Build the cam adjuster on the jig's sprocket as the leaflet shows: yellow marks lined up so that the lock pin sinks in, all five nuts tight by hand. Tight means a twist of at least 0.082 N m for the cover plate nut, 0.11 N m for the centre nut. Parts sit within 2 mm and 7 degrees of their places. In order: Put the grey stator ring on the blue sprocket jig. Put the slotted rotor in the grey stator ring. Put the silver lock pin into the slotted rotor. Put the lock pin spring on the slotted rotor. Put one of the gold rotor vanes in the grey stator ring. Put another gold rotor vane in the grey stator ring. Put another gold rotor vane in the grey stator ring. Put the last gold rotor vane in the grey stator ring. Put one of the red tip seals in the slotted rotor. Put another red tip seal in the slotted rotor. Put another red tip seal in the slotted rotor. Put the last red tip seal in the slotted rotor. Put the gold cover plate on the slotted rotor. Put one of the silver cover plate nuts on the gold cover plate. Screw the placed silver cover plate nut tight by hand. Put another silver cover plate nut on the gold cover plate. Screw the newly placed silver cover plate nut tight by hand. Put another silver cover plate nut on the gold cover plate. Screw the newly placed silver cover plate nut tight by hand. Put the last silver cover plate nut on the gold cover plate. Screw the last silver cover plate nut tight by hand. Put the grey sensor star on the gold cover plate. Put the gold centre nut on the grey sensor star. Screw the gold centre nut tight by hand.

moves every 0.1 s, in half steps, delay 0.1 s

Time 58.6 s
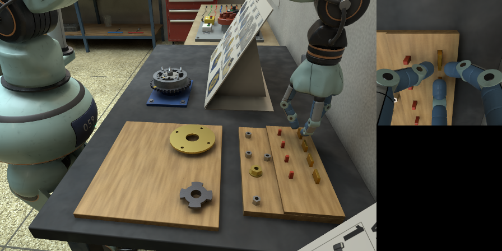C534 R563580372500600500580500440015t500484647i514508646m487508646e484489395

R500508500
R502516500
R502518500
R500516500t500506499i496498500m504497500
R500510500
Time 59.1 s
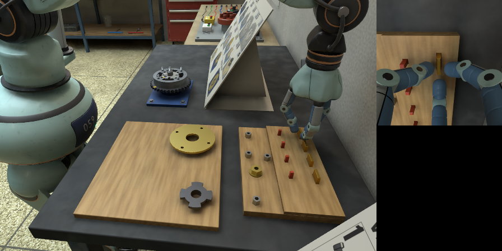C534 R563584372500600500580500440013t500485647i513508647m488508646e485491395

Rt500506500i496498500m504497500
Rt500504500i496497500m504498500
Rt500501500i496497500m504498500
Rt500501499i499499499m501499499
Rt500504498i496497497m504498497
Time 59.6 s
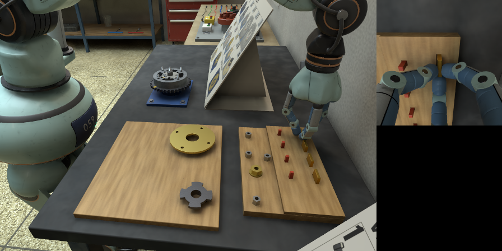C534 R563584372500600500580500440004t500490647i509506648m492505647e485491395

hold
R500498500
R500488500i496497498
R498474500m503498499
R494458499
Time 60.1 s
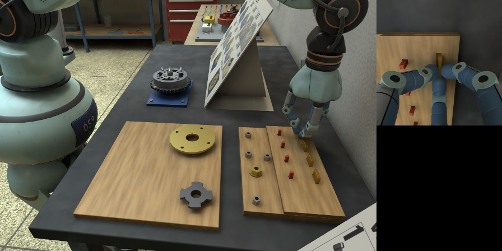C534 R563582372500600500580500440003t500491647i509506647m492504646e485490395

R481448498500498500500
R445454492500494500500
R409466487500490500500
R386476488498488500500
R379484493498488500500
